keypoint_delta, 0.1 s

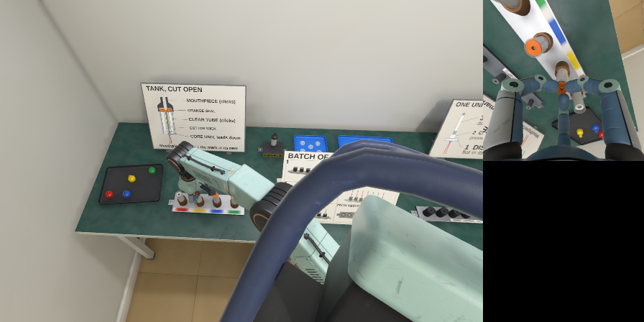R -184 897 430, 1 100 0, -90 0 -43, 14, tips 0 -17 133, 11 6 133, -14 8 132. Base. Camera 996, -1 84 54, 100 2 0

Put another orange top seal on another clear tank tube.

R500504500487500494513500506t500503498i497498497m504498497 B500500500
